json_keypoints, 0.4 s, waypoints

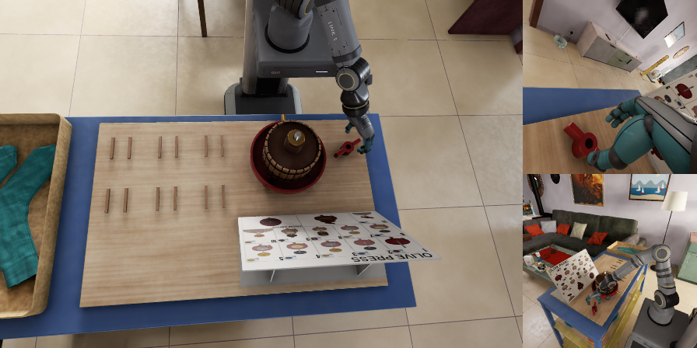R 455 154 911, 0 0 -100, 87 50 0, 50, tips 13 8 104, 18 71 105, 3 71 105. Base. Camera 793 -212 1692, -30 11 -95, 8 99 9
{"arm": {"points": [454.7, 153.7, 1031.1, 424.4, 136.4, 911.0, 485.1, 171.5, 911.1], "thumb": [13.0, 8.1, 104.3], "index": [17.6, 70.5, 105.4], "middle": [3.3, 71.1, 105.0]}, "base": [0.0, 0.0, 0.000]}

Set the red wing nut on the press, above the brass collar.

{"arm": {"points": [456.3, 153.2, 977.9, 425.8, 135.9, 857.8, 487.0, 171.2, 857.9], "thumb": [13.1, 7.7, 104.3], "index": [17.5, 71.1, 105.5], "middle": [3.3, 71.5, 105.0]}}
